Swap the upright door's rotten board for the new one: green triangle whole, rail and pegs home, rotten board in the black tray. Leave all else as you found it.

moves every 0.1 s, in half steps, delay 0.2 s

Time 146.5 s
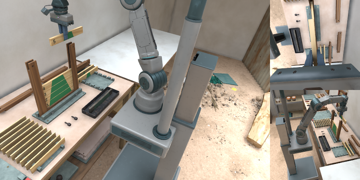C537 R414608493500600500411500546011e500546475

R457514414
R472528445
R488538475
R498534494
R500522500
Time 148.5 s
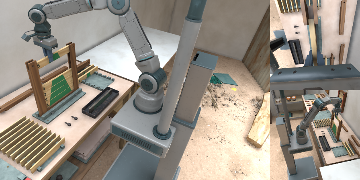C537 R402631469501600503411500546011e486551472

R501578502
R500576500
R498568501501500502500
R499550503
R501532502
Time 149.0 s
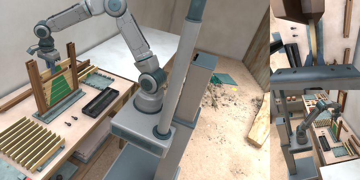C537 R402648469501600500411501546011e483555476

R500516500
R500506500
hold
hold
R500500500500500500521
hold
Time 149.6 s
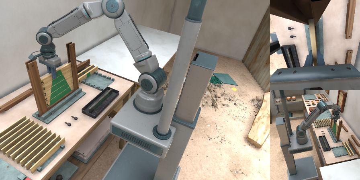C537 R402655469500600500411500546011e480557477

hold
hold
R500480500
R500446500
R511426496
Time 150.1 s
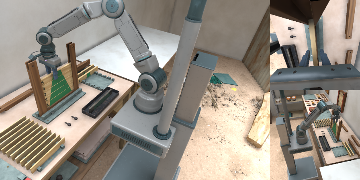C537 R402653470500600500411500546032e481557477

R527430487
R555452487
R586476494
R605494514
R606504540
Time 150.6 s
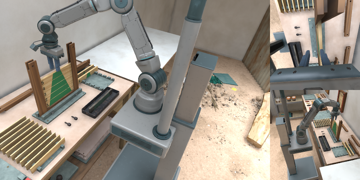C537 R410639467500600500411500546032e489550473

R595512561499500498494
R583520574
R572530583
R560538590
R552544593
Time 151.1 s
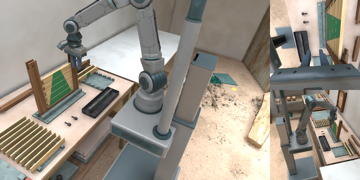C537 R437643483500600500411500546026e511540468

R547546596
R537546599500500500500
R523548601
R500550599
R478552597
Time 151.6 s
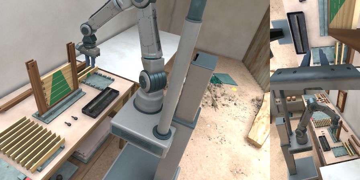C537 R448654505500600500411500546026e512542476

R460552593e461556586
R447550590e455562582
R441548590
R440548586
R445544578
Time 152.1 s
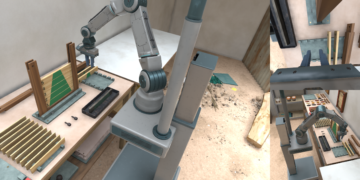C537 R440667530500600499411501546026e504555497

R453536566
R468522543
R484510519
hold
hold
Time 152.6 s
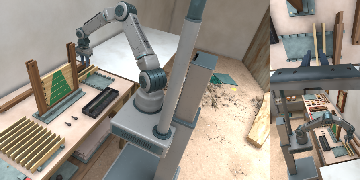C537 R428677547501600500411501546026e493572510

hold
hold
R500532500
R500568500
R500592500
R497592499
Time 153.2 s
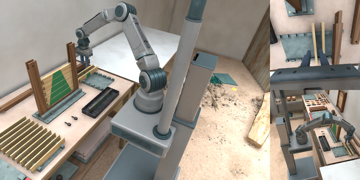C537 R428679547500600500411500546026e492572511

R499582498
R500566500
R500538500
hold
hold
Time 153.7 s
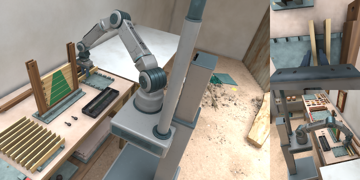C537 R428702547500600500411501546026e486585516

R500500500500500500474
hold
hold
hold
hold
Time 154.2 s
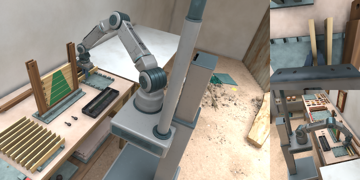C537 R428703547500600500411500546012e485585516

hold
R500464500
R500428500
R500398500
R502390499
R501386502
R500386500
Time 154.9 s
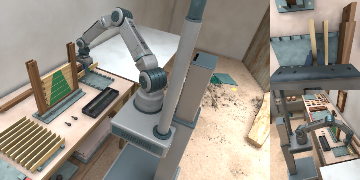C537 R428687547500600500411500546011e491575512

R500386500
R500386500
R500386500
R500386500
R500386500
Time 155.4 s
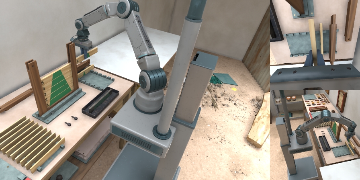C537 R428660547500600500411500546011e496565506

R499388498
R497390488
R494392474
R488402453
R484416433
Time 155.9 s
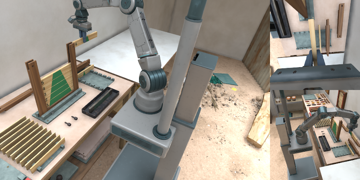C537 R428627546500600500411500546011e500556497

R479438414
R475456400
R473476394
R472488393
R472494391e500486463
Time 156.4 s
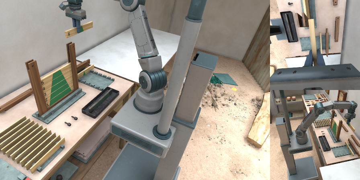C537 R423610528500600500411500546011e501550487

R473496388e497490467
R472496391
R468496392
R462498393
R456500395
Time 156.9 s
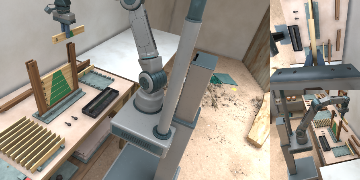C537 R415608499500600500411500546011e500546477

R455506402
R457512414
R471528443
R485538474
R498534494
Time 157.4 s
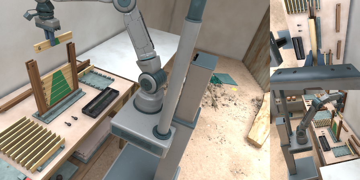C537 R404609473501600500411501546011e491548471

R500522500
R500510500
hold
hold
hold
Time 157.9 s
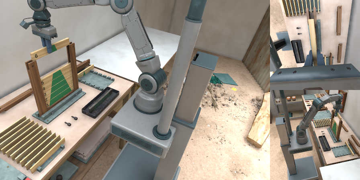C537 R402616469500600500411500546011e489549470

R503522503506500498500
R504544505511500496500
R501548504510500494500
R500536500507502495500
R499524496
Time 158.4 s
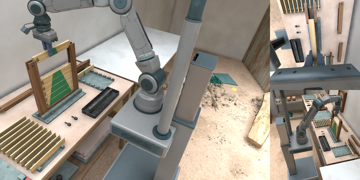C537 R402622470502600504411500546012e488550470

R497514493
R498512494497500503500
R499520498493500505500
R502538499491500504500
R501554502491500504500
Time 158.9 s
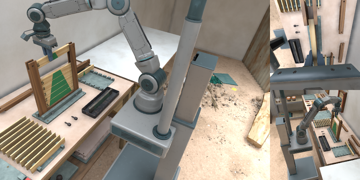C537 R402628469503600505411500546011e486551470

R501562502
R501560502
R498548501
R498532501
R500516500
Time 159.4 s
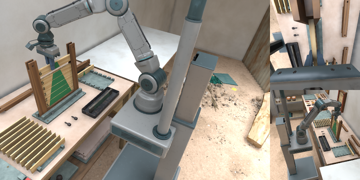C537 R402642469500600500411500546012e484553473

R500506500498500501500
hold
hold
R500500500500500500521
hold
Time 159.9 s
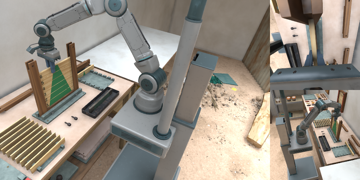C537 R402645469500600500411500546011e483554474

hold
hold
R500494500
R500464500
R501430504
R511408522
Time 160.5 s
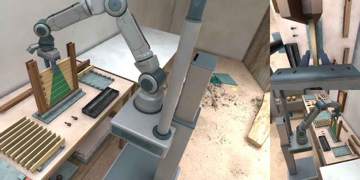C537 R402645469500600500411500546032e483554474

R521404541
R531412561e545478510
R538422573
R540434585
R538444590
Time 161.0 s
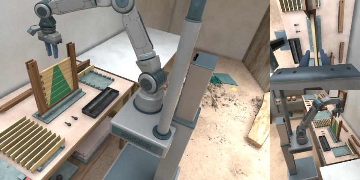C537 R407621479500600500411500546032e494548474

R534460601
R530478609
R527490612
R527498612500500500494
R524512609
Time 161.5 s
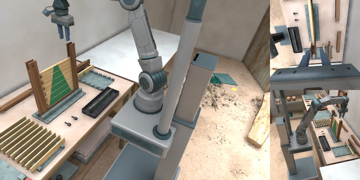C537 R415610502500600500411500546032e500547478

R520530604
R512560585
R505588567
R498604548
R495606541
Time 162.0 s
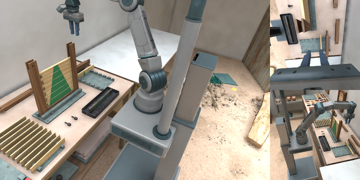C537 R422616529500600500411500546026e500552489

R496608538
R496608538e481542544
R496608538e480548547
R494608539
R496608538
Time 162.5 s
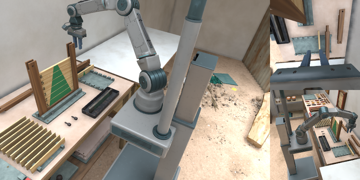C537 R421647541500600500411500546026e494564503

R495604536
R495590532
R497570525
R499538513
R499512503
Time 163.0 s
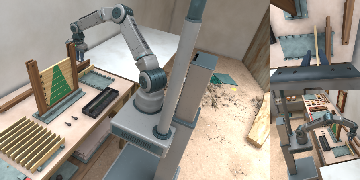C537 R420674551500600500411500546026e488578512

hold
hold
R500534500
R498568501
R498592501
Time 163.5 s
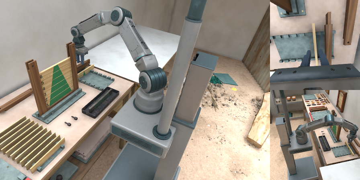C537 R420677552500600500411500546026e487579512

R499592503
R500582500
R500566500
R500538500
hold
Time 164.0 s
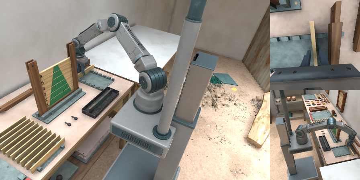C537 R419698552500600500411500546026e482590516

hold
R500498500500502500474
hold
R500500500500500500500
hold
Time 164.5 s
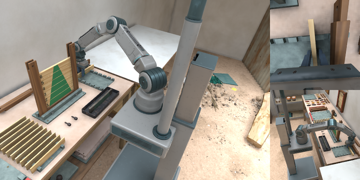C537 R419703552500600500411500547012e481592517

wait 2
R500464500
R500428500
R502398499
R503390497
R506384498
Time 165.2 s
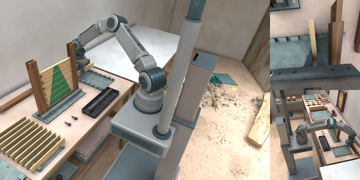C537 R419693552500600500411500547012e484585515

R509384496
R511386496
R513388495
R512386493
R512386493
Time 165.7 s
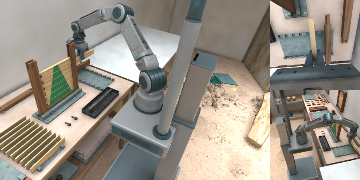C537 R421663551500600500411500547012e492570508

R512386493
R512388491
R510390481
R507392469
R499402449e516468466
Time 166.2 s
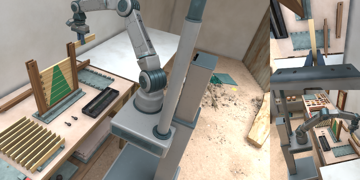C537 R425633549500600500411500547012e497560500

R493416429
R489438412
R481456398
R477476393
R475488389
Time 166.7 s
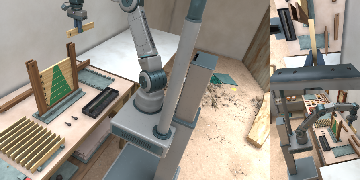C537 R424612534500600500411500546012e500553491

R475496389
R475496387
R473496388
R469496390
R462496393
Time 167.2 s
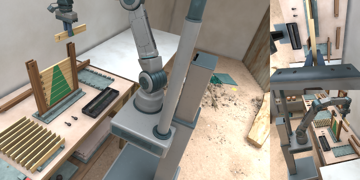C537 R416608502500600500411500547011e500546477

R457500397
R455506402
R458512411
R472526440
R485538474
